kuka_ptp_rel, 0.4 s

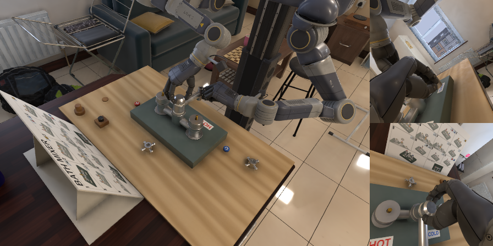R joints 6 102 -99 97 67 -97 117, 469 1 175, 2 0 -100, 89 -45 2, 33, tips 15 22 125, 24 69 126, 7 71 125, -10 43 56, -22 42 51. L joints 87 44 -110 112 117 -49 -79, 345 28 125, 13 -70 -70, -12 69 -71, 0, tips 15 -42 124, 24 -52 125, 6 -50 125, -10 -41 61, -22 -40 55. Torso joints 650. Base. Camera 938 414 713, -53 -43 -73, -68 72 7

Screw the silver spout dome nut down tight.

R: PTP_REL {A1 15.52, A2 0.18, A3 1.60, A4 9.95, A5 -4.83, A6 25.94, A7 -33.90}
R: GRIP(41.0)
R: SET_thumb({thumb_x -0.4, thumb_y -4.9, thumb_z 0.3})
R: SET_index({index_x 0.0, index_y 5.1, index_z 0.1})
R: SET_middle({middle_x 0.0, middle_y 3.9, middle_z 0.1})
L: PTP_REL {A1 0.07, A2 -0.03, A3 -0.02, A4 -0.08, A5 0.07, A6 -0.09, A7 -0.12}
L: GRIP(0.5)
